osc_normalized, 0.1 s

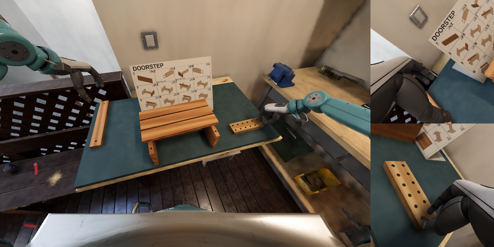R 531 -418 77, 0 0 -100, 77 64 0, 6, tips 15 31 125, 16 62 125, 6 44 74. L 494 337 297, 0 0 -100, -100 5 0, 72, tips 15 -3 124, 21 -90 125, 4 -90 125. Base. Head 0 52. Camera 114 0 581, 62 0 -78, 0 -100 0

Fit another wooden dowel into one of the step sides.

[0.019, 0.012, -0.018, 0.000, 0.000, 0.000, 0.87, 0.000, 0.000, 0.000, 0.000, 0.000, 0.000, 0.000, 0.000, 0.000, 0.000, 0.000, 0.000, 0.000, 0.000, 0.000, -0.49, 0.000, 0.000, 0.000, 0.000, 0.000, 0.000, 0.000, 0.000, 0.000, 0.000, 0.000, 0.000, 0.000, 0.000]
